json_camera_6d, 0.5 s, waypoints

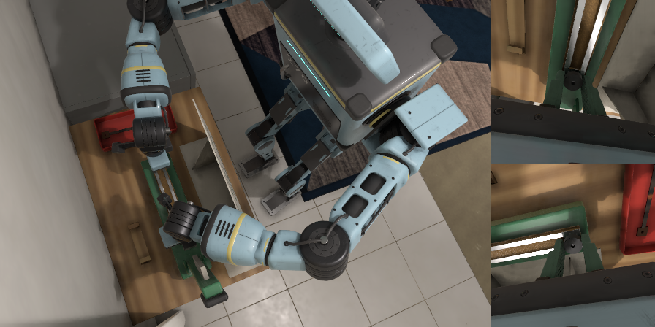R -245 -8 1200, -12 31 94, -39 -89 24, 26. L -160 194 1146, -11 33 94, 91 -34 22, 26. Base. Camera 1264, 12 -31 -94
{"right": {"position": [-0.245, -0.008, 1.200], "rotation": [-0.913, 0.342, -0.223, -0.392, -0.887, 0.243], "gripper": 0.026}, "left": {"position": [-0.160, 0.194, 1.146], "rotation": [-0.389, -0.884, 0.260, 0.915, -0.337, 0.223], "gripper": 0.026}, "base": [0.000, 0.000, 0.000]}

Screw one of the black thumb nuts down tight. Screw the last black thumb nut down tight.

{"right": {"position": [-0.246, -0.008, 1.200], "rotation": [-0.823, -0.562, 0.083, 0.556, -0.768, 0.317], "gripper": 0.000}, "left": {"position": [-0.159, 0.194, 1.146], "rotation": [0.559, -0.762, 0.328, 0.821, 0.562, -0.094], "gripper": 0.000}, "base": [0.000, 0.000, 0.000]}
